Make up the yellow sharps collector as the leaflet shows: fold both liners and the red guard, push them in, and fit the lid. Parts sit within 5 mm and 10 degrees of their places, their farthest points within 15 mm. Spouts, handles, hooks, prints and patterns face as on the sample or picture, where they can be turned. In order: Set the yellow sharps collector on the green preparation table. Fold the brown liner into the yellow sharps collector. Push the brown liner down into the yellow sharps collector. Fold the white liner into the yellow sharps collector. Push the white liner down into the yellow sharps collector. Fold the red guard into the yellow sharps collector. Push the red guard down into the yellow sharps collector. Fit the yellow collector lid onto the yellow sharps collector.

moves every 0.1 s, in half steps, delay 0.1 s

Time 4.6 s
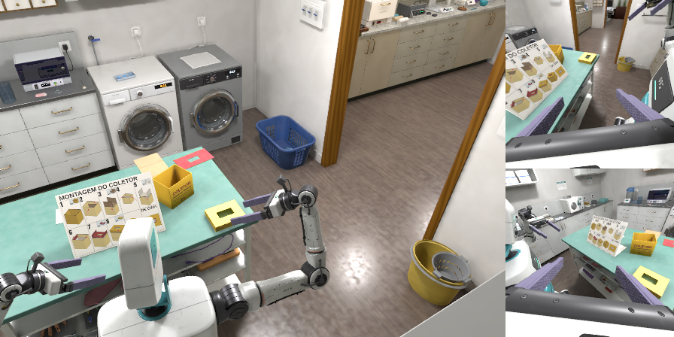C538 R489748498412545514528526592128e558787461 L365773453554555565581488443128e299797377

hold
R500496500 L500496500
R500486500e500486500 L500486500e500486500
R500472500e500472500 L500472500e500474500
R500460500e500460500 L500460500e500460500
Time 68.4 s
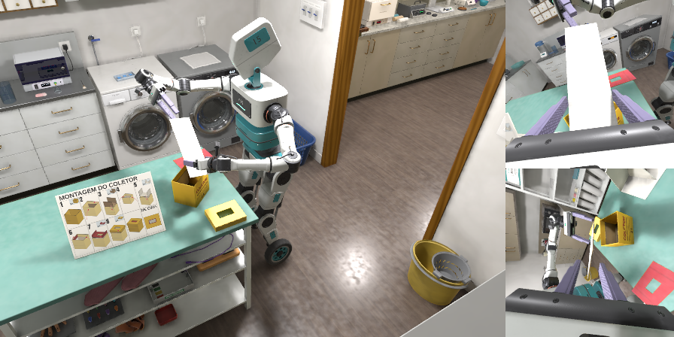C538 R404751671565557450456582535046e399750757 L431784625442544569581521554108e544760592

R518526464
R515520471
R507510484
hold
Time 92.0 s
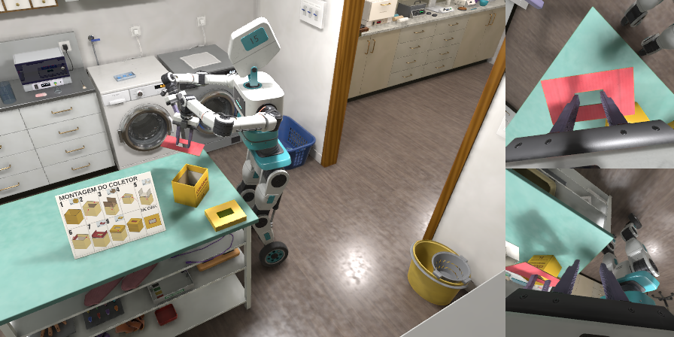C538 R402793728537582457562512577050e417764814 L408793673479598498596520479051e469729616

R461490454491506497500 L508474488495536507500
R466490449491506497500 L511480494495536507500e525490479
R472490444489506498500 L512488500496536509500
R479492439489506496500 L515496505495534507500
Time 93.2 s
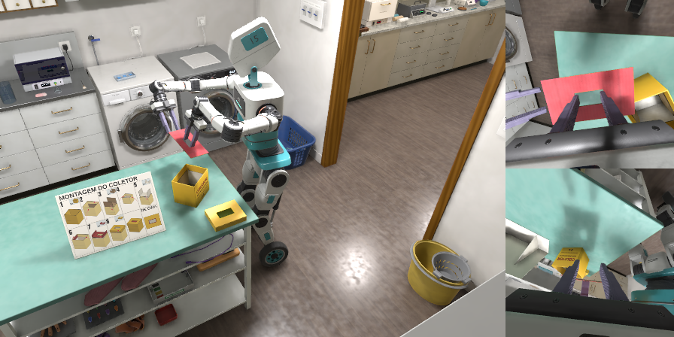C538 R392790699538573443569519569050e410765793 L415791675467594507564528428051e478730607

R500500500
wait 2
R510500490
R520500478500500502500
R528494473
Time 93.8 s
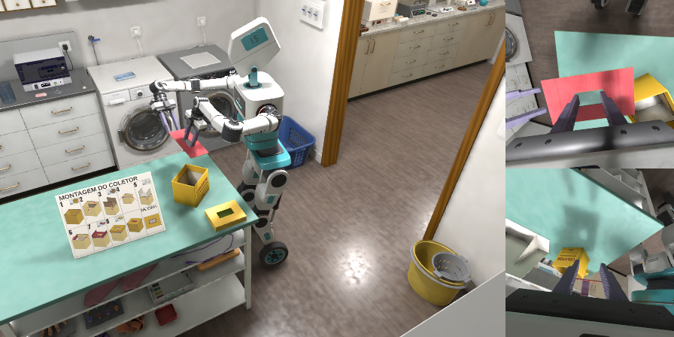C538 R393790698538573443570519569050e410765793 L415791675467594507564527428051e478730607

R528486475 L500500500
R522478484
R515472493
R517470493
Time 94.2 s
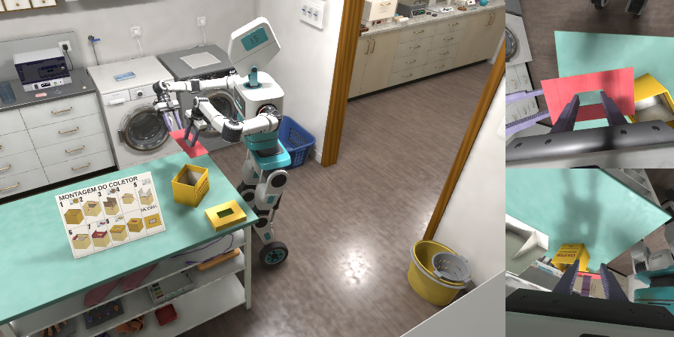C538 R398786693537573443569519569050e410764791 L415791675467594507564528428051e478730607

R522474486 L500502500
R525482479
R528490475
R528502473
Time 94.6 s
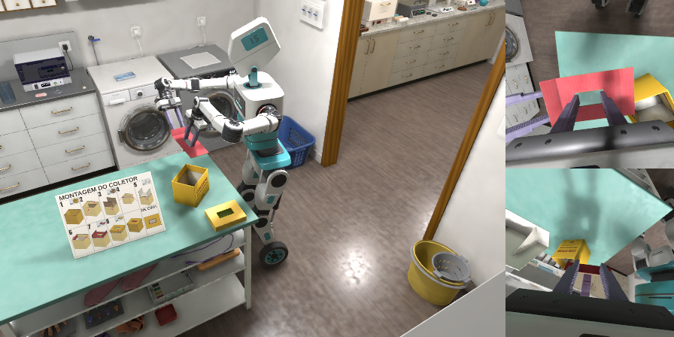C538 R401782691536574443569519569050e409762790 L416791675467594507564528428051e479730606

R522510476
R505508495500500500500
R488498514
R473490529
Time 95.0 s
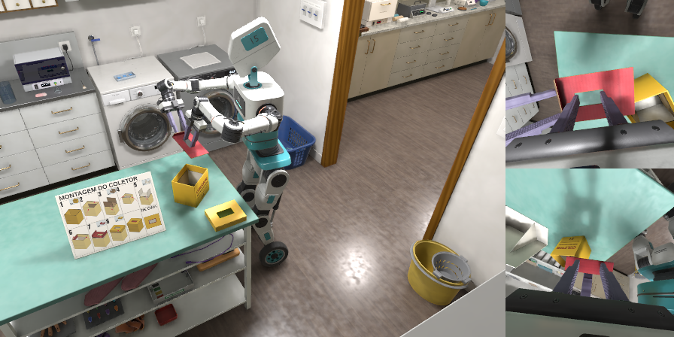C538 R405782687537574443569519569050e409763788 L416791674467594507564527428051e478730607

R466484537
R463482541
R466484539 L500500500502494500500
R476496525 L500500500514460498500
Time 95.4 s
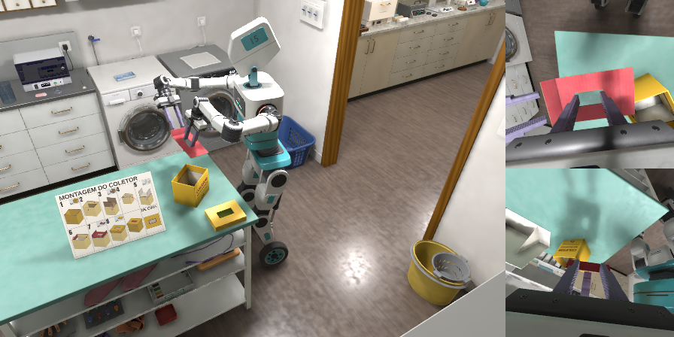C538 R398779696537573443569519569050e409760793 L415791675467594507564528429051e478730607

R488506510 L500500500527422493500
R494512503 L500500500533406492500e500494502
R494514501 L500500500533402494500
R494514501 L500500500533402494500
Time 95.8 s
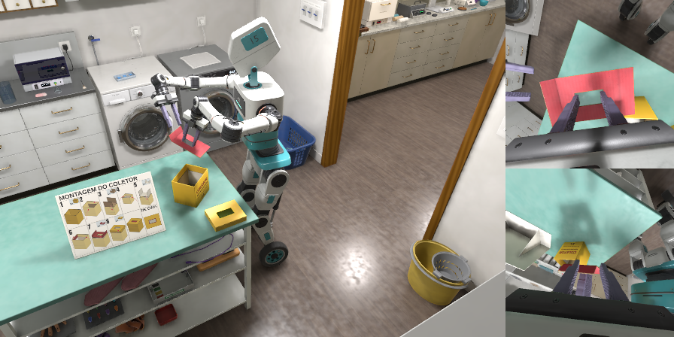C538 R395780698537573443569519569050e410761793 L415791675468594507592533481051e478729607

R496514501 L500500500533402494500
R496514501 L500500500535402494500
R496514501 L500500500535404494500e504494499
R494512501 L500500500533404494500
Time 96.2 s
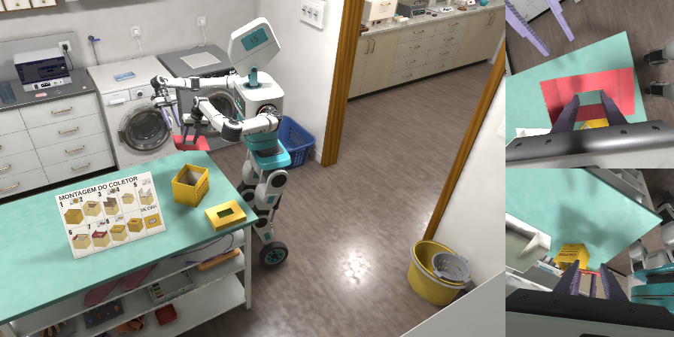C538 R394783698537573443569519569050e410762793 L415791675467594506584526548051e478730607

R496512501 L500500500533402494500
R496514501 L502502500533402494500
R496514501 L502500500533402494500
R496512501 L500500500535402494500
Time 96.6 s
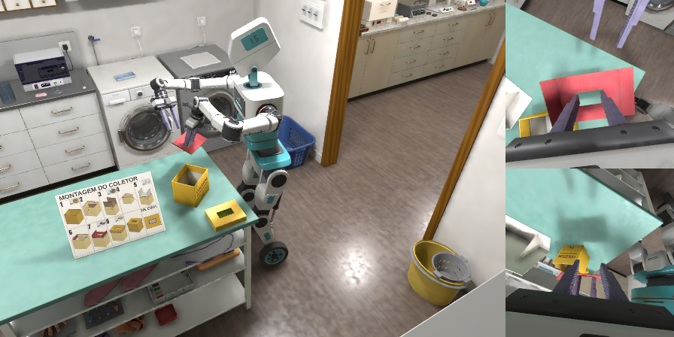C538 R393786699537573443569519569050e410763793 L415791675467594506529503596051e478729607

R496512501 L500500500535404494500e504494499
R494512501 L500500500533404492500
R498512498 L500500500531410492500
R517510481 L498500500520442496500
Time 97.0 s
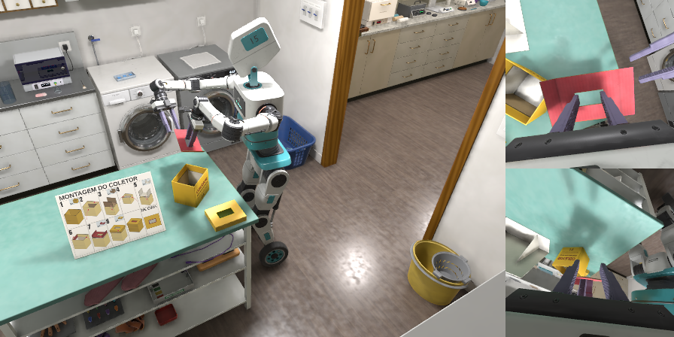C538 R392789699537573443569519569050e410764793 L415791675468594507449477583051e478728607

R536504465
R534486472
R520470488
R517466493 L500500500500500500500
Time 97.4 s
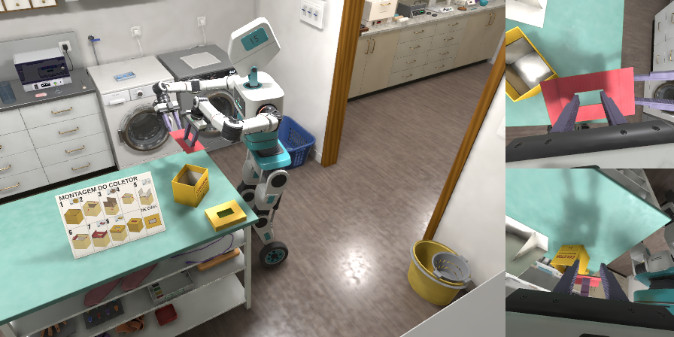C538 R398788693537574443569519569050e410764792 L415791675467594506436473572051e478728607

R522470488
R527476481 L500502500
R530486474
R531498470
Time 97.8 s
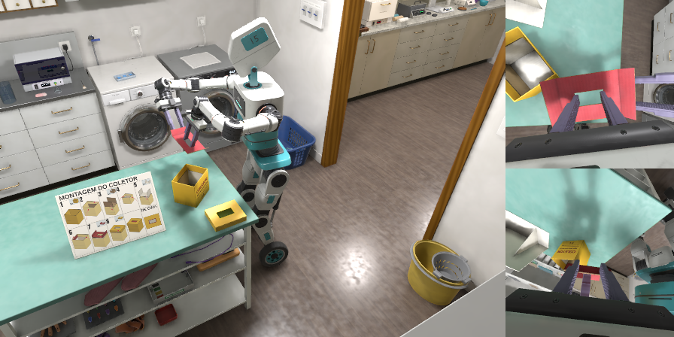C538 R402782691536574443570519569050e409762790 L415791675467594507436472572051e479729607

R526508473
R505504495
R482492522
R463484541
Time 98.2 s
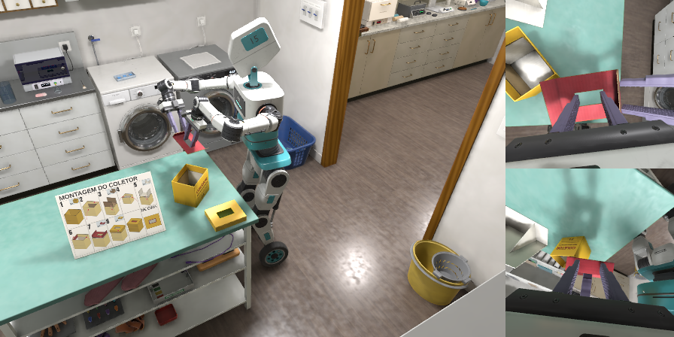C538 R405783687536574443569519569050e409763789 L415791674467594507436473572051e478729607

R456480549 L500498498500502500500
R466482539 L503498483500514498500
R480490522 L506496466497526496500
R491496508500500500500 L508490456497530494500
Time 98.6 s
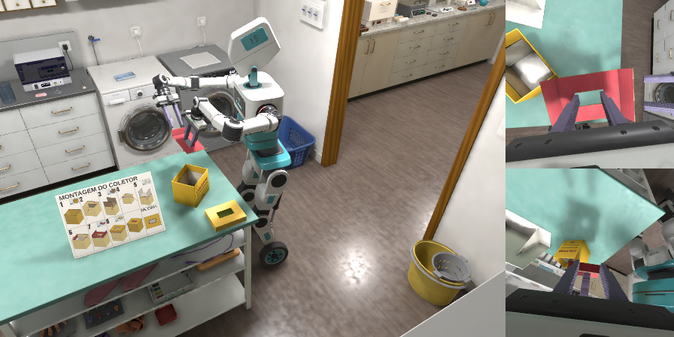C538 R397779697537573443569519569050e409760793 L415791673468594508439473575051e480729606

L508486454497532494500
L508482452497534494500
L509480450495534495500
L509478450495534495500
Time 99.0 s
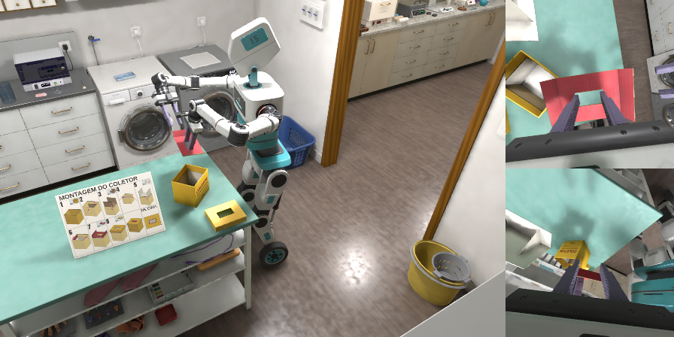C538 R396778698537573443569519569050e409760793 L417787662475596513461478589051e488732600

L509478450495534495500
L509484448497534494500
L509490446497534494500
L509496446495534495500e517504491
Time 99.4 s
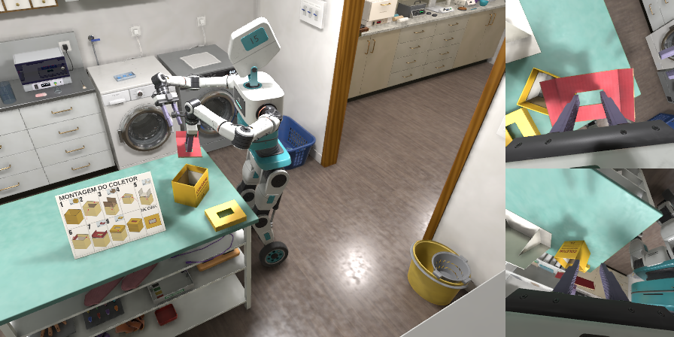C538 R396778698537573443569519569050e409760793 L419783651483597516484481597051e492733597

L507502450495530497500e513500494
L505502469498518498500
hold
hold
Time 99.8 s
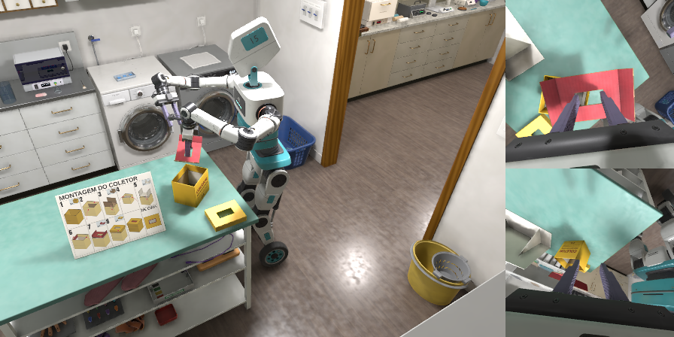C538 R396778698537573443569519569050e409760793 L420783642488598517502483599051e494734596

hold
hold
L504514477498516498500
L508530454497530494500
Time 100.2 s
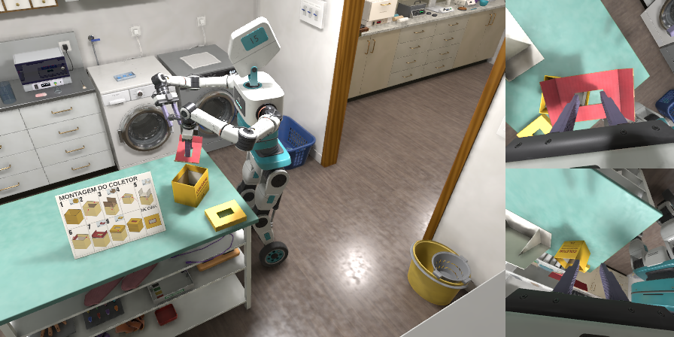C538 R396778698537573443569519569050e409760793 L420783642488598517501483599051e494733596

L509546446497534494500
L509556448495532495500
L508558456495526497500
L506550466497520496500
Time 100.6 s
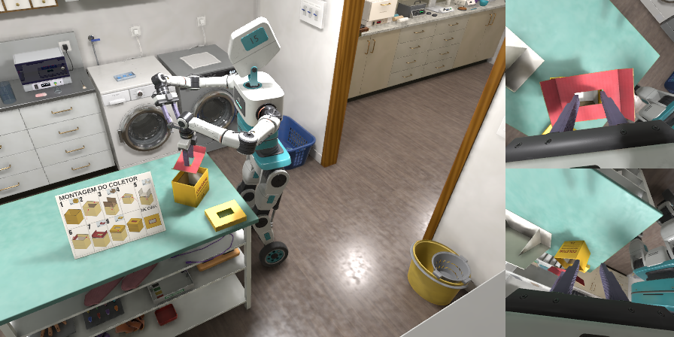C538 R396778698537573443569519569050e409760793 L422793631495599516524486596051e495738595

L503528481500512498500
L501508496
hold
L500500500498500500500
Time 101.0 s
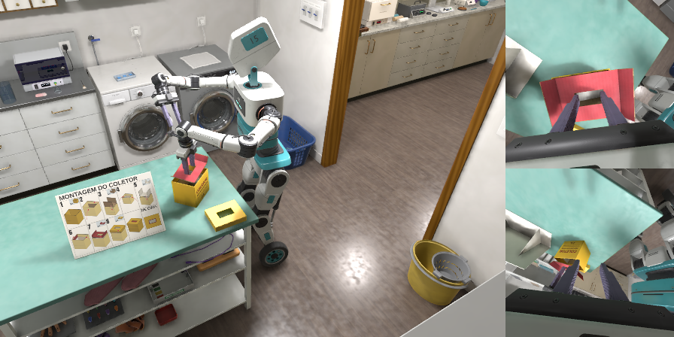C538 R396778698537573443569519569050e409760793 L423799627499599516534486593051e495741594

hold
hold
hold
L498506500
L498514500498500502500
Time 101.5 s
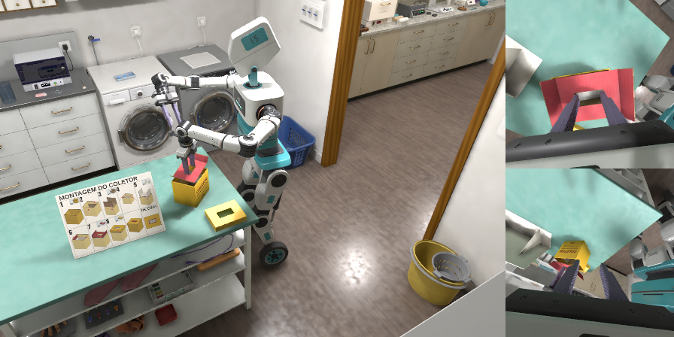C538 R396778698537573443569519569050e409760793 L423799627498599515534486593051e495741594

L498518500
L500516500
L504512499
L508508499
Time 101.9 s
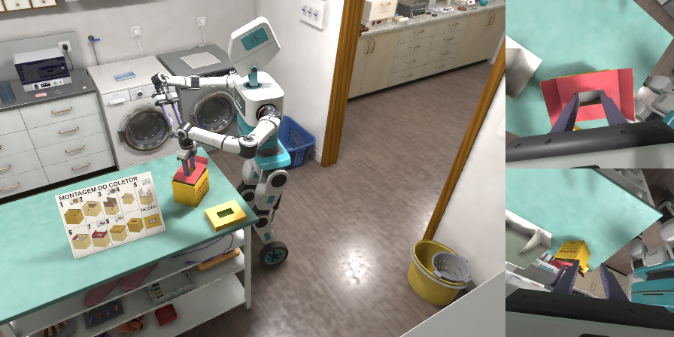C538 R396778698537573443569519569050e409760793 L423803627497599514534487593051e496743594

L504506497497500492500
L499508496492500487500
L493510493483500495500
L492512489476500504500
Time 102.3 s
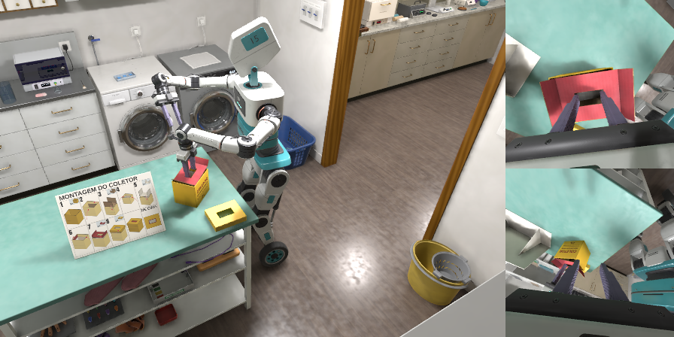C538 R396778698537573443569519569050e409760793 L423805626503599510533490594051e492742596

L497514492483500507500
L499518496492500503500
L500530498
L500542498
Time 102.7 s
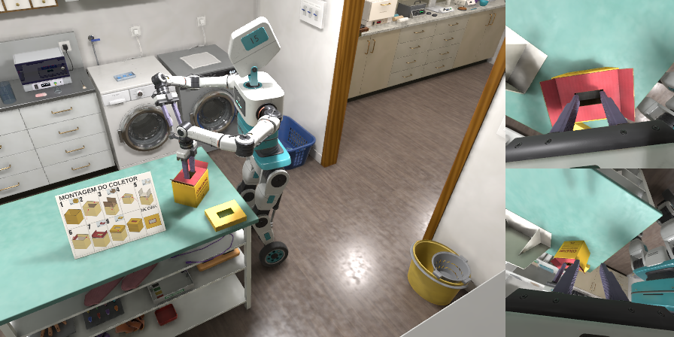C538 R396778698537573443569520569050e409760793 L422807625500600500533500594051e492742596

L499550496
L500558498
L500560498e498510500
L499552496e498508500
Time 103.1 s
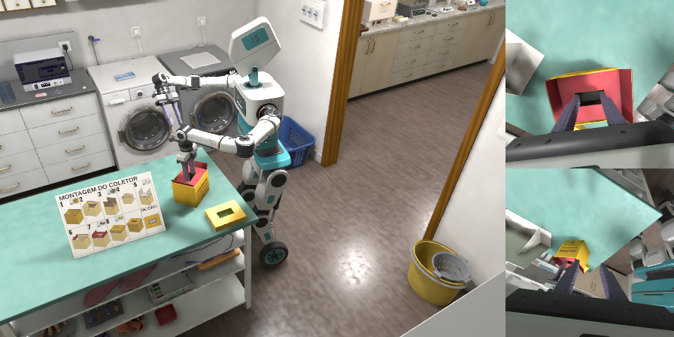C538 R397778698537573443569520569050e409760793 L422810625500600503533497594049e492744596

hold
L500530498
hold
hold
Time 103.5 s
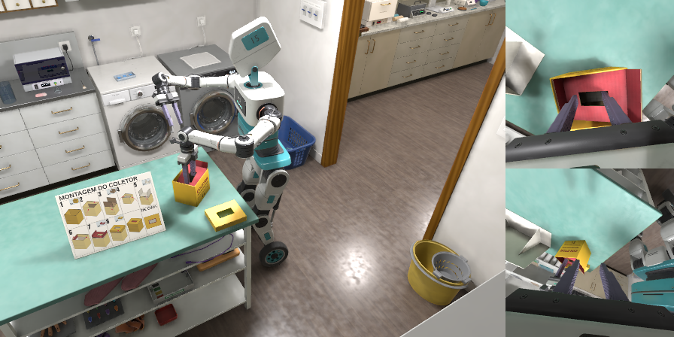C538 R397778698536573443569520569050e410760793 L422814625499600498533503594059e491743596

hold
L500520498
L500512498506502497493
L500506498
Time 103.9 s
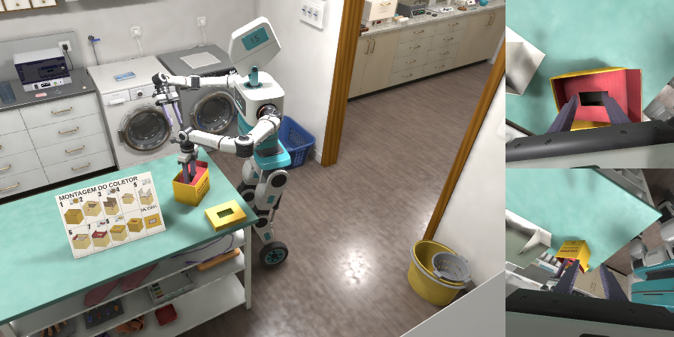C538 R397778698537573443569520569050e409760793 L422814625499600497533503594059e491743596

L500498498504500499500
L500492500
R500500500 L500486500
L500476500
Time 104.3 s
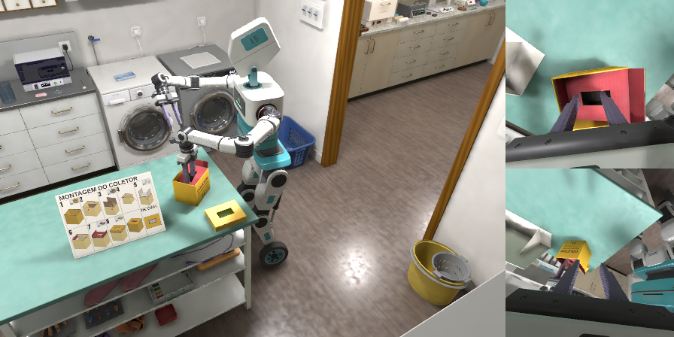C538 R396778698537573443569519569050e409760793 L422812625499600499533501594052e492743596

L500470500
L500472500
L500478502500500500540
L501488506500500500540
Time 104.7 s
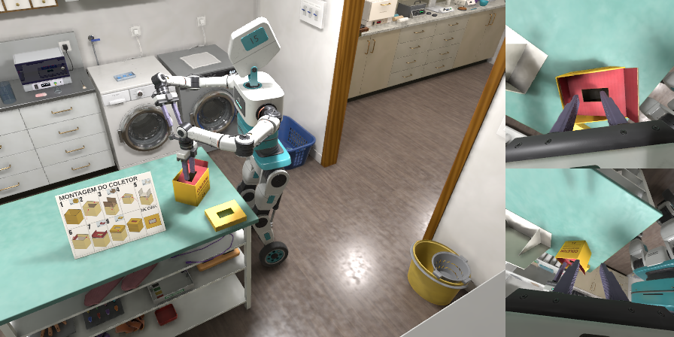C538 R396778698537573443569519569050e409760793 L422806625499600499533501594052e492741596

L501496508500500500540
L503500506500500500540
L502500502500500500536
L500500500
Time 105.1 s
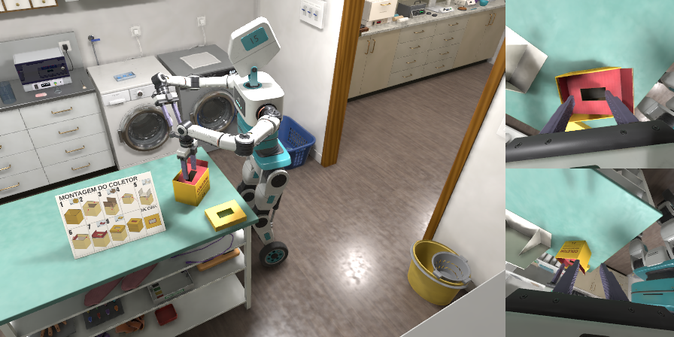C538 R396778698537573443569519569050e409760793 L423805626499600499533501594086e492741596

hold
hold
hold
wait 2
L496492491502500500468
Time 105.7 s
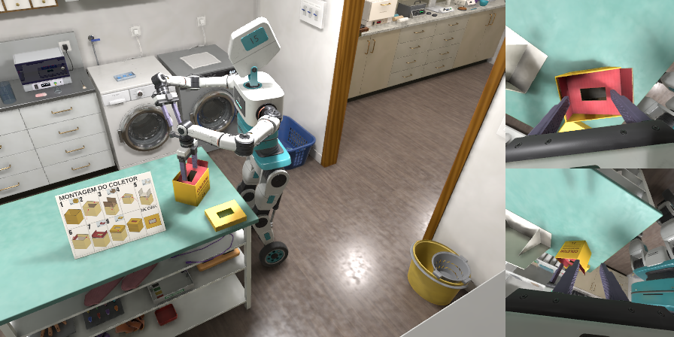C538 R396778698537573443569519569050e409760793 L423805626499600499533501594100e492741596

L492486479
L487488464
L484496454
L484502456
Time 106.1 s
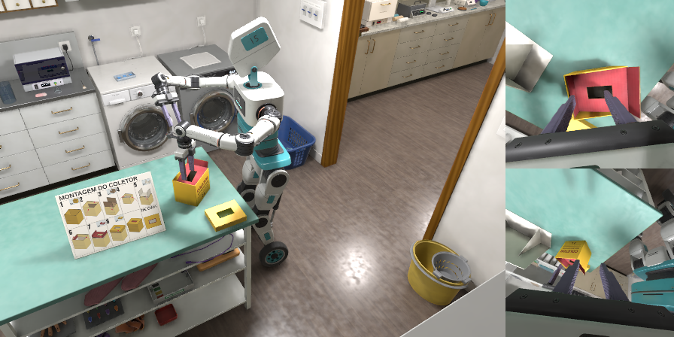C538 R396778698537573443569519569050e409760793 L420803619499600500533500594068e492740596

L488510466
L492524479
L496538491500500500500
L499542496
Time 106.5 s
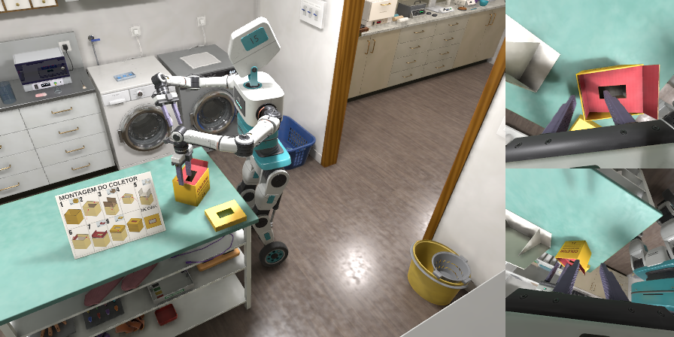C538 R396778698537573443569519569050e409760793 L418808614500600500533500594068e491743596

L500538498
L502528500
L500516500
hold
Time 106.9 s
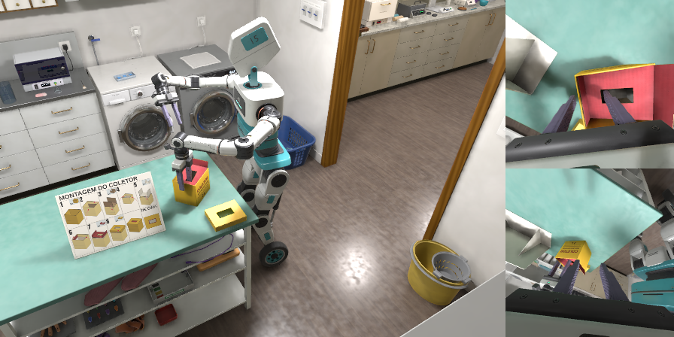C538 R396778698537573443569519569050e409760793 L418814613500600500533500594068e491745596

hold
L500500502500500500474
hold
L500500500
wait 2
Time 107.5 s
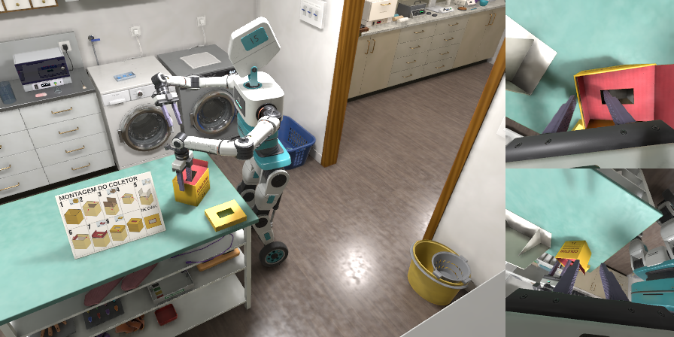C538 R396778698537573443569519569050e409760793 L418814614500600500533500594068e491745596

hold
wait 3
L500502500
L500504500
hold
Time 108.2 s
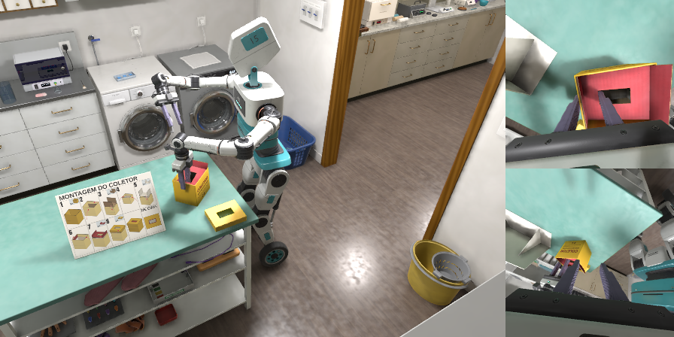C538 R396778698537573443569519569050e409760793 L418815613500600500533500594043e491745596

L500506500
hold
hold
hold
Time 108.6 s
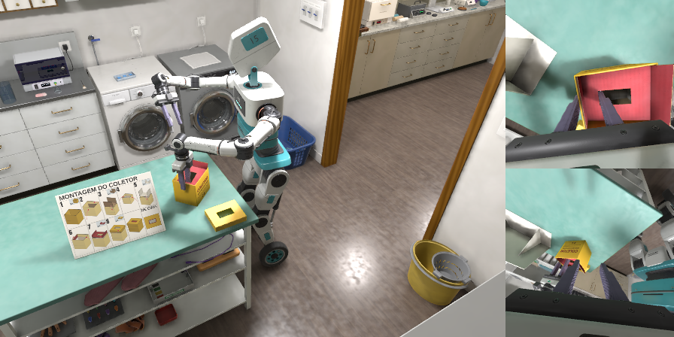C538 R396778698537573443569519569050e409760793 L418815613500600500533500594043e491745596

L500502500500500500512
hold
L500498500500498500500
L500492500
L500476500
L500458500
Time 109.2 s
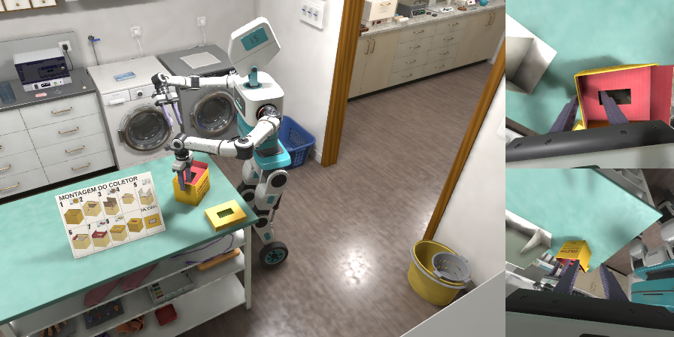C538 R396778698537573443569519569050e409760793 L418815613500600500532500595055e491745596

L500450502
L503452508500500500540e500474502
Re499504496 L509468525500500500540
L515486540500500498524
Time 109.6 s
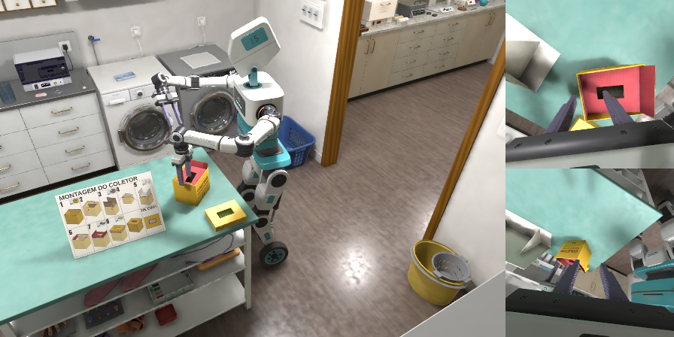C538 R396778698537573443569519569050e410760793 L419804615499600500532500595086e492740596

L517500550
L516504554
L513512538
L507518519
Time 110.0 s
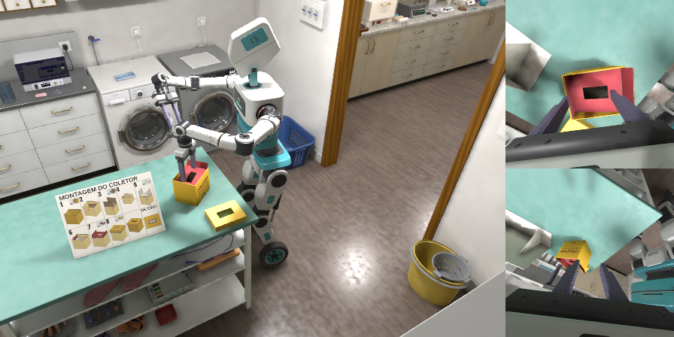C538 R396778698537573443569519569050e409760793 L422804625500600500532500595100e491741596

L503514506
hold
L500500500
hold
hold
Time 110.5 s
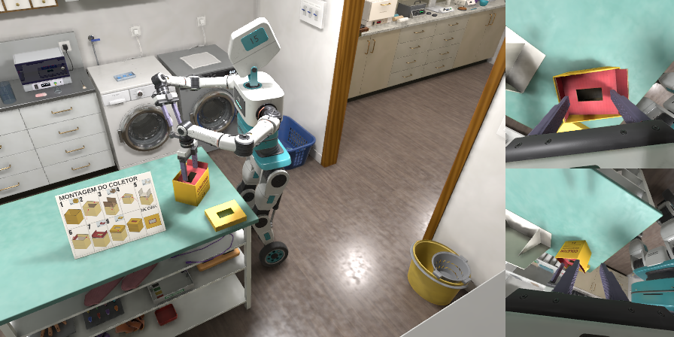C538 R396778698537573443569519569050e409760793 L423806627500600500532500595100e491741596

L500508500
L500518500
L500524500
L500524500
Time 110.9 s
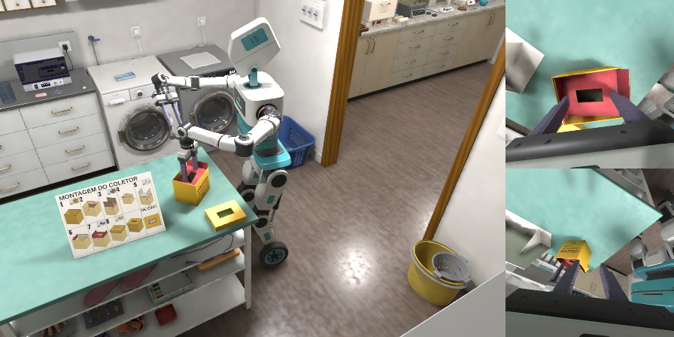C538 R396778698537573443569519569050e409760793 L423809627500600500532500595100e491742596

L500528500
L500528500
L500524498
L500518498
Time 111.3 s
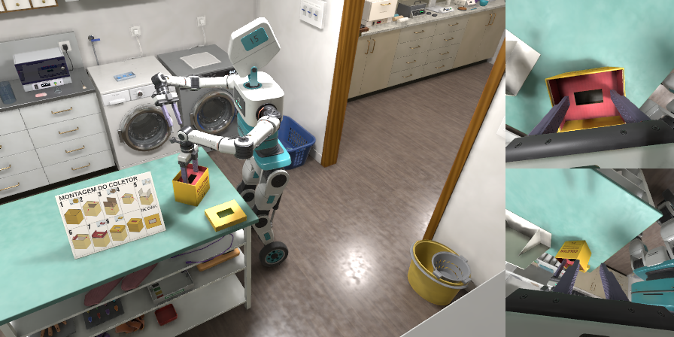C538 R396778698537573443569519569050e409760793 L423814627500600500532500595100e491745596

L500512500
L500512500
hold
hold
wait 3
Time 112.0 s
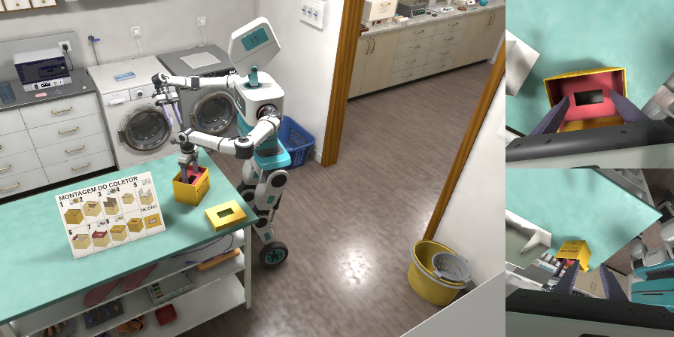C538 R396778698537573443569520569050e409760793 L423815627500600500532500595100e491745596

L500484500e504486499
L502452500500502500500e502472502
L505418495498504502500
L518408487498508502500
